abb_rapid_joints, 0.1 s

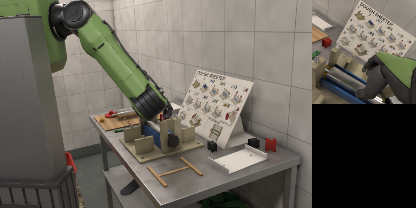R joints -24 39 133 -89 79, 340 -346 131, 6 4 -100, 57 -82 0, 50, tips 15 14 124, 21 79 125, 4 79 126, -13 80 122. Torso joints 866. Base. Camera -816 -555 533, 94 17 -28, 16 -98 -6
MoveAbsJ [-23.9,39.2,132.6,-89.5,79.1], vmax, fine, tool0;
g_MoveTo 50.5;
Set_thumb [14.7,13.6,124.4];
Set_index [21.5,79.1,125.3];
Set_middle [3.7,79.1,125.7];
Set_ring [-12.9,79.8,121.6];
Set_torso [865.5];
Set_base [0.0,0.0,0.0];

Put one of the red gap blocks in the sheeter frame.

MoveAbsJ [-23.9,39.0,132.2,-89.2,78.9], vmax, fine, tool0;
g_MoveTo 50.7;
Set_thumb [14.5,13.8,124.4];
Set_index [21.4,79.8,125.4];
Set_middle [3.7,79.7,125.8];
Set_torso [873.4];
